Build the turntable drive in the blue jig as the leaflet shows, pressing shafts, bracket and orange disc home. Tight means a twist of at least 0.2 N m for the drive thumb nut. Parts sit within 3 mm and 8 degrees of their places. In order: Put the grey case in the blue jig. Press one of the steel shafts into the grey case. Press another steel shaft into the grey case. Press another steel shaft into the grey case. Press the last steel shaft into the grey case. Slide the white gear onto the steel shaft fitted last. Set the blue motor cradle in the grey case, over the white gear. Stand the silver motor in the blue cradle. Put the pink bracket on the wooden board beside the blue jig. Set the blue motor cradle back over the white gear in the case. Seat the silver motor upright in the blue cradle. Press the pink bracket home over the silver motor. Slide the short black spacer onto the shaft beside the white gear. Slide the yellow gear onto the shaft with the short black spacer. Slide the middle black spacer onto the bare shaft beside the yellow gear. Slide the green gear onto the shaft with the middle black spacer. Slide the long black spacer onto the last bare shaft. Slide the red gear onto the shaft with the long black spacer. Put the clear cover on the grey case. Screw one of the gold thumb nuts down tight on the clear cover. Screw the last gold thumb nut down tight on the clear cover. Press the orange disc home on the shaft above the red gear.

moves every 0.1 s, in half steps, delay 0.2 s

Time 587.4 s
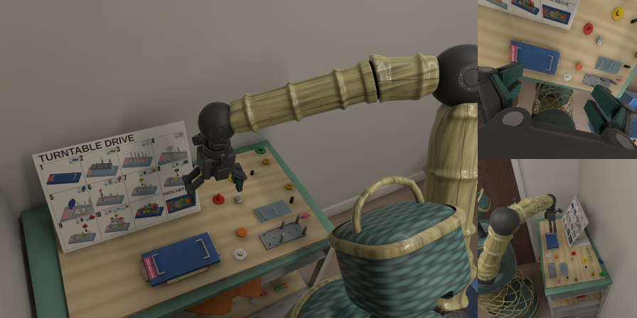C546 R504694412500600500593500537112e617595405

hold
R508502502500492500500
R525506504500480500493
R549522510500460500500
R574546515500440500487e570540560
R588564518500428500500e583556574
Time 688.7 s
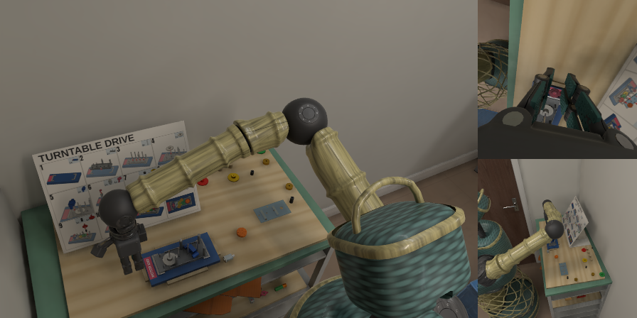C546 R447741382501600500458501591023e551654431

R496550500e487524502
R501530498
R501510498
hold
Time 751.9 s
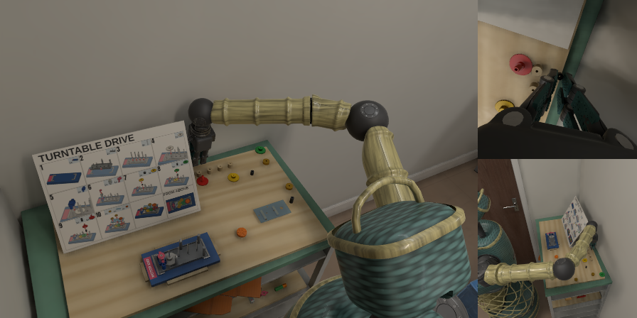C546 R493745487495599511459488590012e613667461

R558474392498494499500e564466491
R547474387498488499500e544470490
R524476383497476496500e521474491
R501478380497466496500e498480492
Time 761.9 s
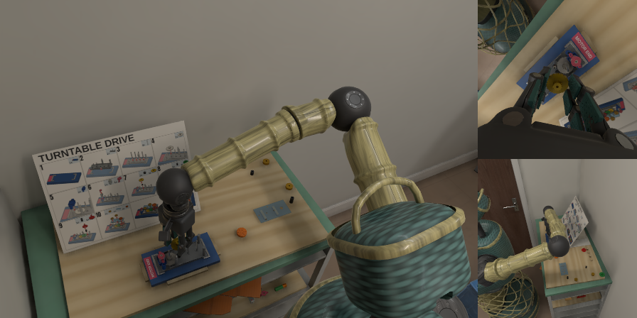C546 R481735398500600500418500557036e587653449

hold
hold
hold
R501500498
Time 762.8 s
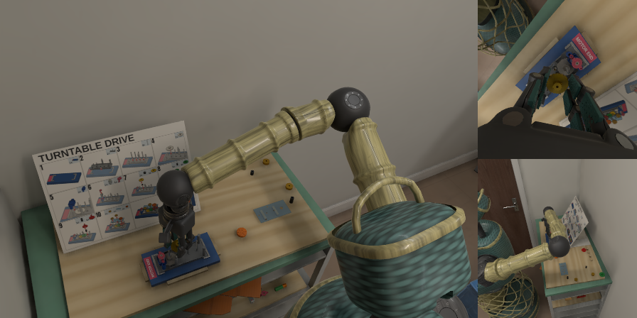C546 R481736398500600500418500557036e587653450

R500510500
R500512500
R500510500
R500510500e498510504
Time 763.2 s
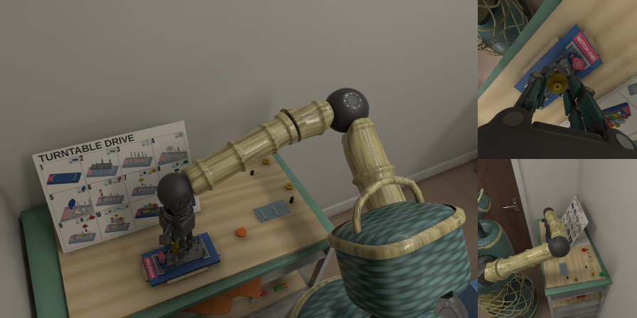C546 R482738398500600500418500557036e586654450

R500510500e498510504
R500512500e496508503
R500510500e497504501
R500510500e497506501
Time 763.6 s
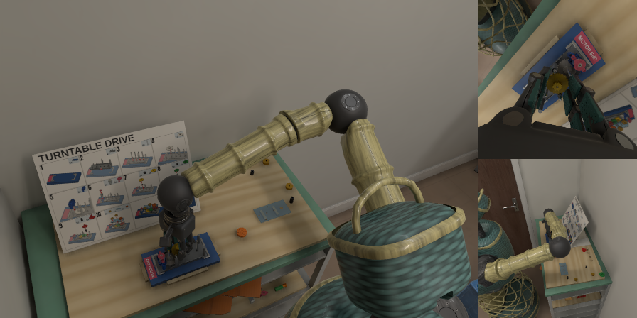C546 R482741398500600500418500557036e586656451

R500510500e497506501
R500512500e496508503
R500512500
R500510500
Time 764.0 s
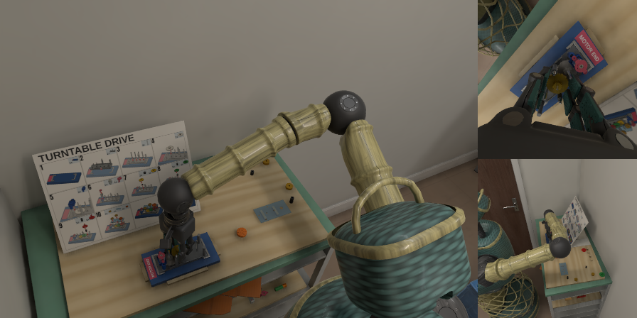C546 R481743398500600500418500557036e585657451

R500508500500500500504
hold
hold
hold
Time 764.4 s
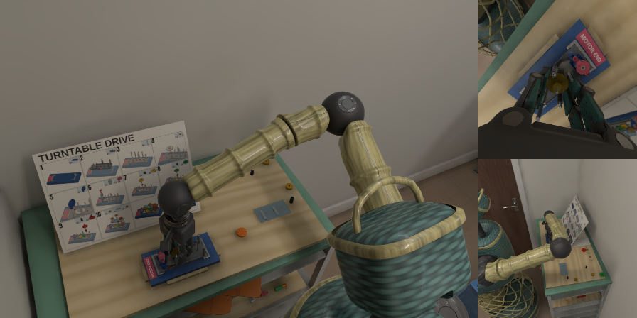C546 R482745398500600500418500557040e585658451

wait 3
R501496498
R501474498
R500448500e511476492
R502428505e518470492
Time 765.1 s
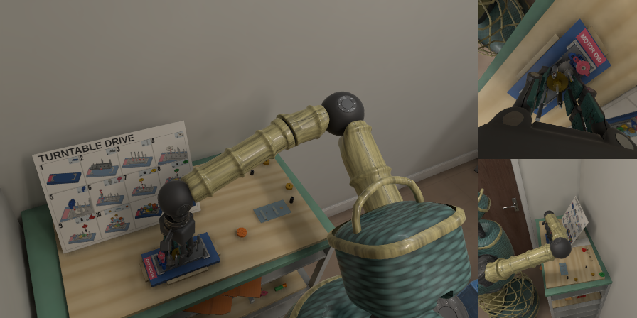C546 R482744398500600500418500557040e585656451

R509424514500496500500e528470495
R527436544500492500500e551482507
R545458572500488500500e575500522
R561480594500484500500e590514528
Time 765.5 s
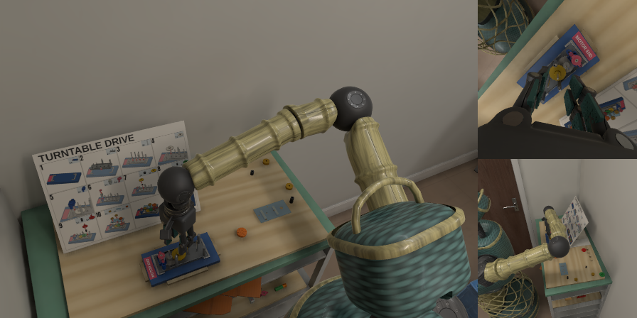C546 R483729400500600500417500555040e592651450

R564496600500482500500e592522527
R563500602501482498500e591530526
R562498604501482498500e589526520
R564500605500482500500e587524515
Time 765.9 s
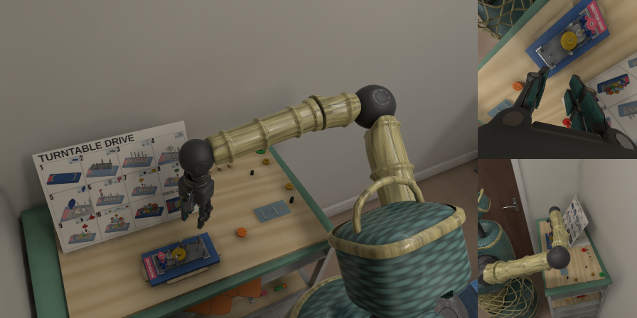C546 R498726423500600500410500544040e612655456

R565500603500484500500e585526511
R565500603503484499500e579526508
R564498605503482499500e577524505
R562498604500482500500e572524502
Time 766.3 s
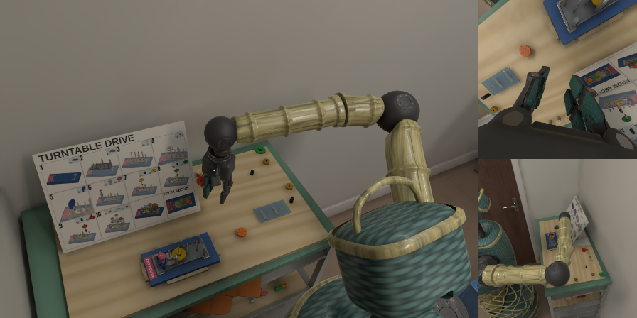C546 R512726446500600500405500532040e631661459

R564500605500482500500e568524500
R564500605503482499500e560522498
R562502601503482499500e554520497
R556520591501484498500e546528499
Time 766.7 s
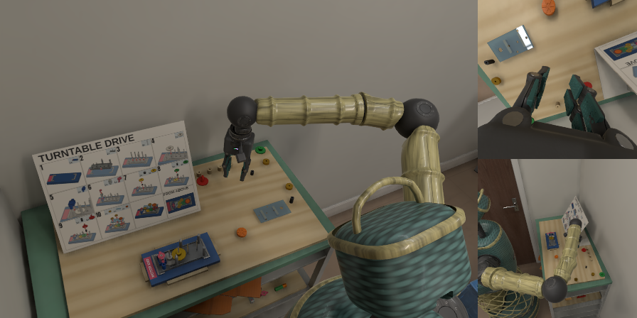C546 R526726468500600500402500519040e646667459

R545542576501488498500e535534503
R526570545e520536506
R509584516502498501500e510536507
R499576502e502534508
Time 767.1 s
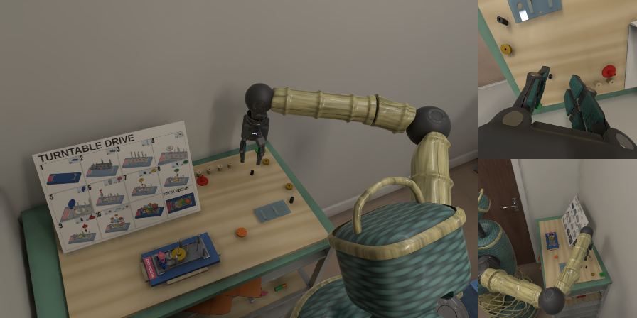C546 R536732483500600499401500510040e653674460

R498558499e499526506
R499532497e498514504
hold
hold
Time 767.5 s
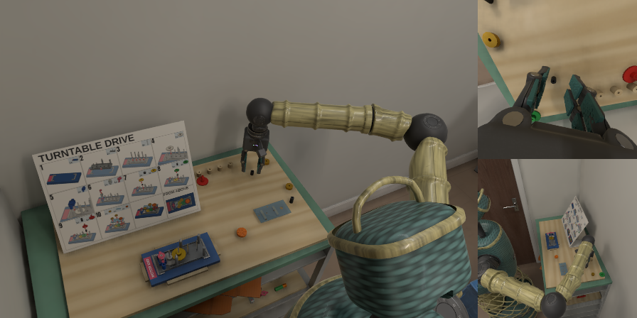C546 R537748484500600500400500509040e654679461

hold
R504516493500500500486
R508530486500500500482
R507530488
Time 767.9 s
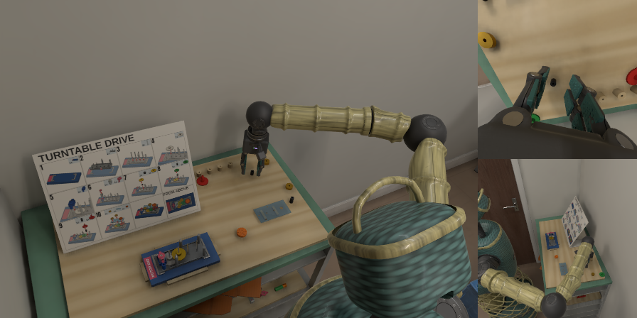C546 R537748484500600500400500509038e654679461

R503520495
hold
R500502500
R500500500500500500488
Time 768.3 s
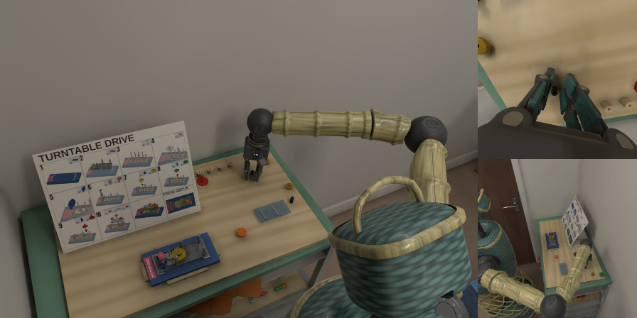C546 R538753482500600500400500509022e655681461

hold
hold
hold
R498500499500500500497
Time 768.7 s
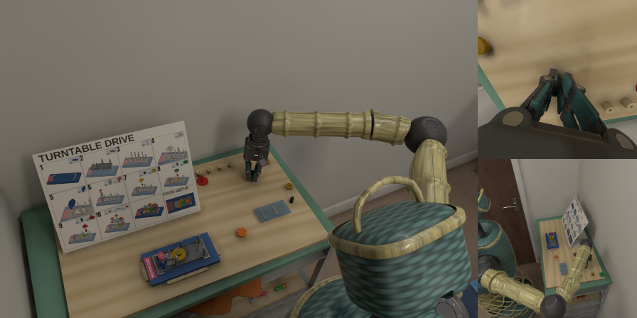C546 R538753482500600500400500509012e655681461

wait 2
R500500500
hold
R499496497
R496478491500498500500e498496499
R487460477500496500500e494488499
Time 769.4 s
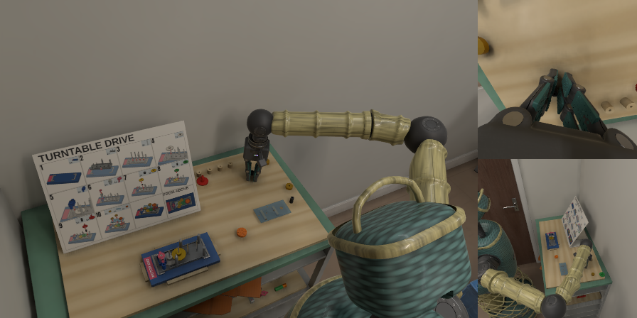C546 R538753482500600500400500509012e655681461

R468460445500492500500e477480501
R451468410500488500500e460476503
R440474391501484498500e445476505
R439474390501484498500e441474505
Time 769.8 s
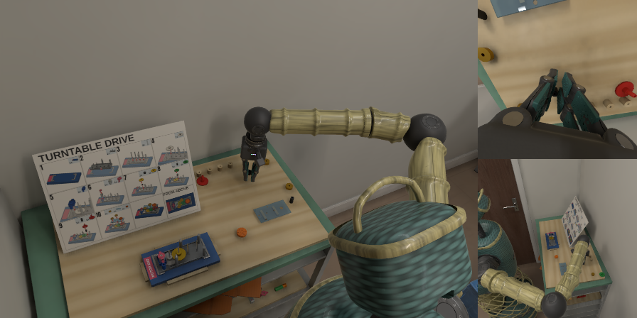C546 R530745468500600500400500502012e651677461

R439474390498484499500e435474504
R440474388498484499500e428476502
R439474390500484500500e425476501
R439474390499484502500e420474496
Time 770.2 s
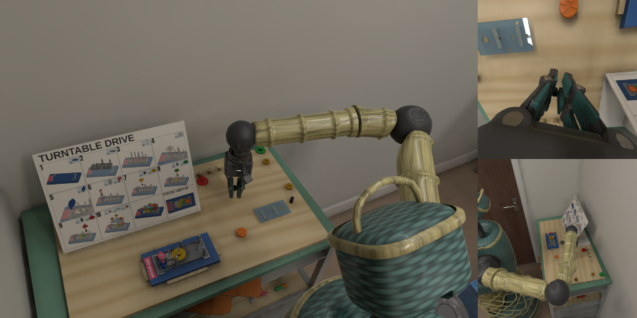C546 R518740448500600501400501492012e636671462

R439476390497484501500e415474493
R440476388498484499500e410474490
R439474390500484500500e406474486
R439474390500484500500e406476481
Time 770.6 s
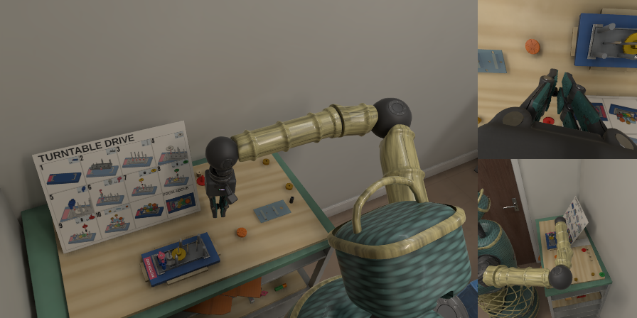C546 R505734424500600501402501480012e618665460

R440474391497484501500e404476476
R443480399497486501500e409478474
R460504431499490502500e433498485
R480528465
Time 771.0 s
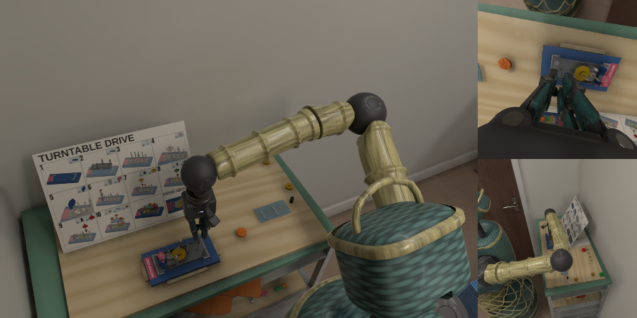C546 R492729401500600501405501469012e598660455

R496526491
R499510497
hold
R500500500
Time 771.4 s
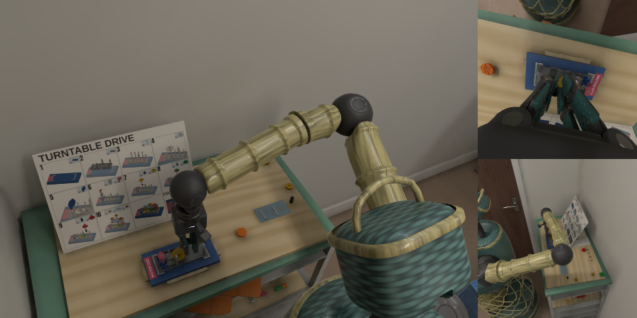C546 R489733396500600500406500467012e593661455

hold
hold
R500500500
hold
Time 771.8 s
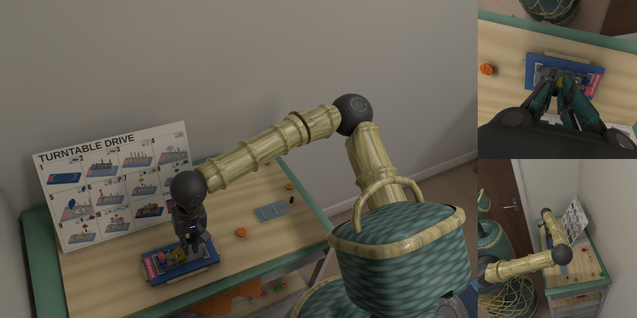C546 R489733396500600500406500467012e593661455

hold
R502502501
hold
R502504501
R500508500
R500510500
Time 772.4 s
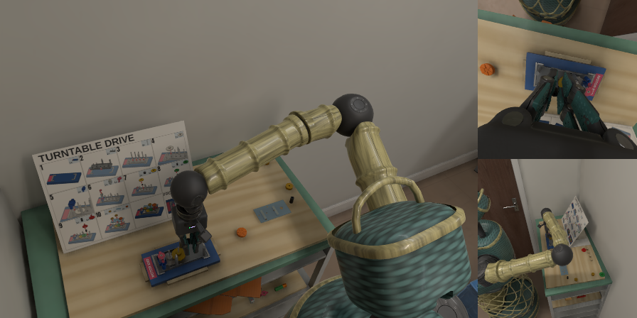C546 R490734397500600500406500467012e593662455

R500510500
R500500500
hold
hold
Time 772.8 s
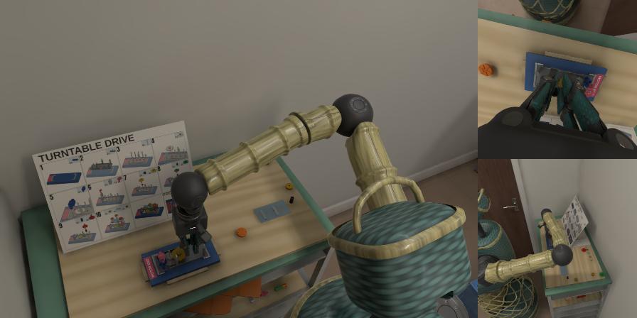C546 R490735397499600501406500467012e593662455

hold
hold
hold
R498494499
R498490499
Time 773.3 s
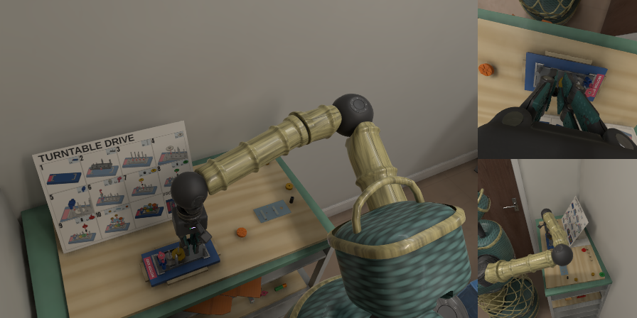C546 R490735397500600500406500467012e593662455

R500490500
hold
hold
hold
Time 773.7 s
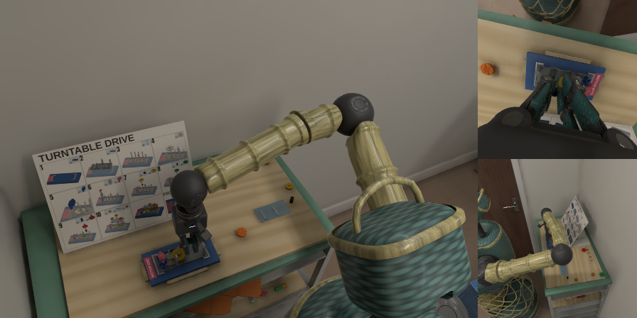C546 R489733397500600500406500467012e593661455

hold
R499500497
R499502497
hold
R498502499
R498506499
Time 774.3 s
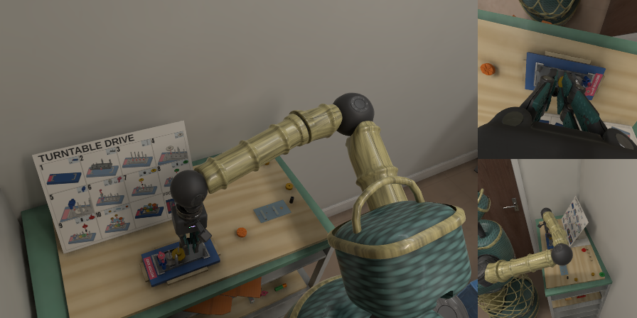C546 R489733397500600500406500467012e593661455

R500510500
R500510500
R500508500
R501510498
